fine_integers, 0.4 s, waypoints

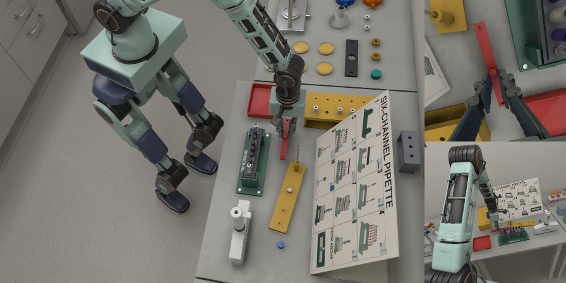R 523 60 46, -1 0 -100, -93 -37 1, 15. Base. Camera 808 -535 1079, -38 37 -85, 83 55 -13
52264,5995,4611,25968,-17645,-105,1483,0,0,0

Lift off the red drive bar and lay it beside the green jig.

52345,6076,2158,26081,-17548,-44,834,-54,-22,0
